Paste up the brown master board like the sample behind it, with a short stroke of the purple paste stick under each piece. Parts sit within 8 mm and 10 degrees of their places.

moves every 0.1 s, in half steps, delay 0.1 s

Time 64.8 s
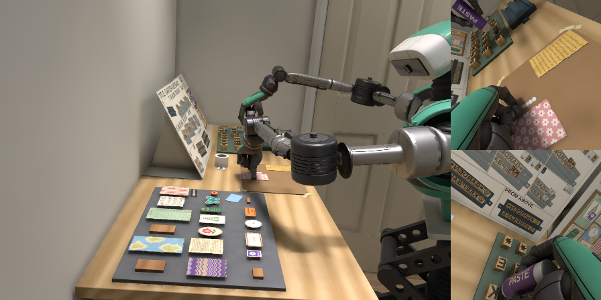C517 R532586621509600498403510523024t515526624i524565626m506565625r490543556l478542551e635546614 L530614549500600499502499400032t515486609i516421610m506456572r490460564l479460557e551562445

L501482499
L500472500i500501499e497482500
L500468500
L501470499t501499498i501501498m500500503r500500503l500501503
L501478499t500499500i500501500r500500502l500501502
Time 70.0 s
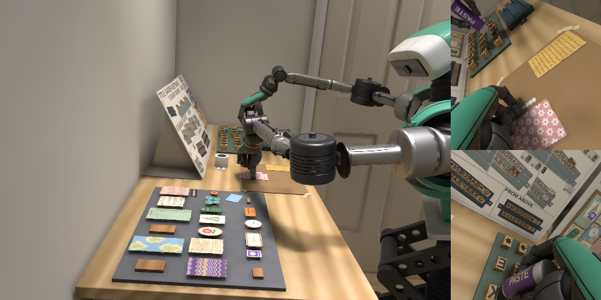C517 R532586621509600498403510523024t515526624i524565625m506564624r490543556l478542551e635546614 L530613549500600499500499400032t515486609i516421609m506456571r490459563l479461558e550562445

L501470499e499480499
L500472500
L500478500
hold
L500496500
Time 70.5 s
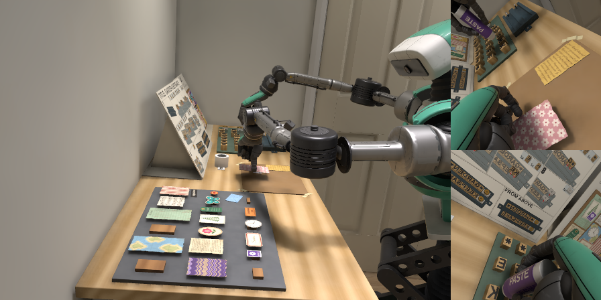C517 R532586621509600498403510523024t515526624i524565625m506564624r490543556l478542551e635546614 L530606549500600499500499400032t515486609i516421609m506456571r490459563l479461558e550558445

hold
hold
L501496499
L501492499
L500486500
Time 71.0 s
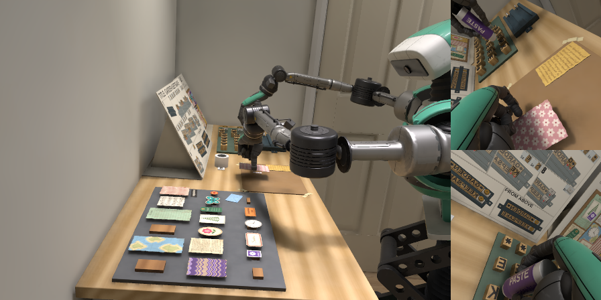C517 R532586621509600498403510523024t515526624i524565625m506564624r490543556l478542551e635546614 L530606549500600499500499400032t515486609i516421609m506456571r490459563l479461558e550558445

L501482501
L504476504
L505474509
L509478519500498500500
L514484528
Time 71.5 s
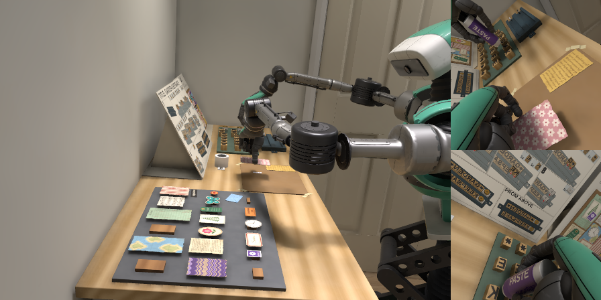C517 R532586621509600498403510523024t515526624i524565625m506564624r490543556l478542551e635546614 L531600552501600499501499400032t515486609i516421609m506456571r490459563l479461558e550556447

L518500535
L518518535
L513532523
L506536513
L503536506e501510501
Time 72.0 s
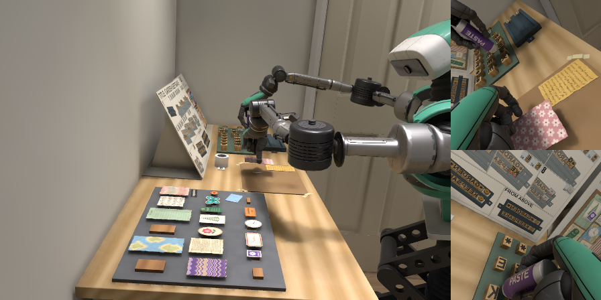C517 R532586621509600498403510523024t515526624i524565625m506564624r490543556l478542551e635546614 L534605559501600499501499400032t515486609i516421609m506456571r490459563l479461558e550558453

L501532501
Rt503517496i498489497 L500524500
L501520499
L501514499
L500508500
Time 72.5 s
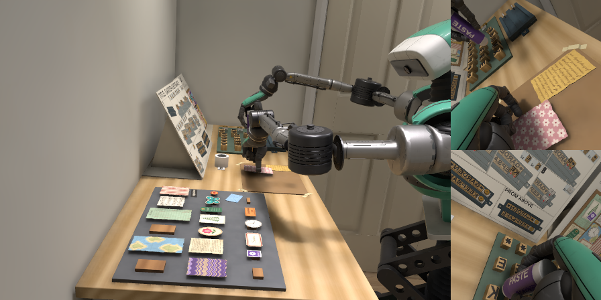C517 R532586621509600498403510523024t515526624i523565625m506564624r490543556l478542551e635546614 L535612559501600499501499400032t515486609i516421609m506456571r490459563l479461558e551560454

Rt502516496i499489497m500495499 L500504500
hold
Rt501514496i498490497
Rt501513496i498491497m500496498
Rt501511498i498492498m500497499
